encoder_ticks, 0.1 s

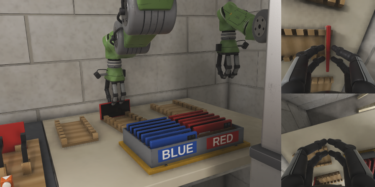R joints 19 -20 95 36 125 142 -62, 472 -334 171, 0 0 -100, -98 22 0, 0, tips 18 -10 145, 18 6 145, -18 7 145, -18 -8 144. L joints -10 37 24 34 33 -108 -130, 677 104 82, 11 1 -99, 99 11 11, 16, tips 18 16 147, 18 -16 147, -18 -16 147, -18 16 147. Torso joints 786. Base. Camera -315 432 317, 89 -41 -20, -42 -91 -4
2267,1816,3126,2453,3466,3665,1341,0,18,-10,145,18,6,145,-18,7,145,-18,-8,144,1939,2472,2322,2439,2423,814,574,16,18,16,147,18,-16,147,-18,-16,147,-18,16,147,786,0,0,2048

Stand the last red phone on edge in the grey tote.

2267,1816,3126,2453,3466,3665,1341,0,18,8,135,18,-18,131,-18,-15,130,-18,15,130,1940,2473,2316,2438,2421,824,568,16,18,16,147,18,-16,147,-18,-16,147,-18,16,147,786,0,0,2048
